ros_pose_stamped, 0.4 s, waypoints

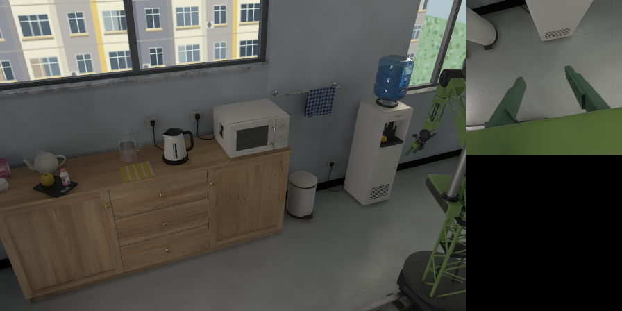R 819 45 94, 33 19 -93, 50 -87 0, 75. Base. Camera -1803 1355 1568, 86 3 -51, 5 -100 1
pose: {position: {x: 0.8189, y: 0.0452, z: 0.0937}, orientation: {x: -0.948, y: -0.254, z: -0.185, w: 0.050}}
gripper: {position: 0.0751}
base: {forward: 0.0000, left: 0.0000, turn_left: 0.000}

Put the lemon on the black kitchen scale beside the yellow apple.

pose: {position: {x: 0.8191, y: 0.0455, z: 0.0946}, orientation: {x: -0.948, y: -0.254, z: -0.186, w: 0.049}}
base: {forward: 0.0082, left: -0.0188, turn_left: -0.014}
